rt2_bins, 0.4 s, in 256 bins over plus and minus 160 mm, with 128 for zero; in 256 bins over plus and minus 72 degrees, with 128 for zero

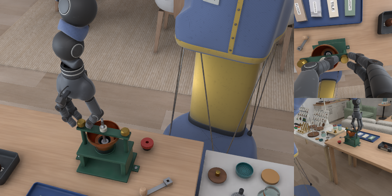R 751 -251 186, -1 -1 -100, -1 -100 1, 25, tips 0 -24 177, 15 23 178, -15 23 178. Camera 1332 227 925, -68 -31 -67, -41 91 0

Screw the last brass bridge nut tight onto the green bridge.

0 127 128 127 129 128 188 230 128 131 128 128 125 128 128 124 128
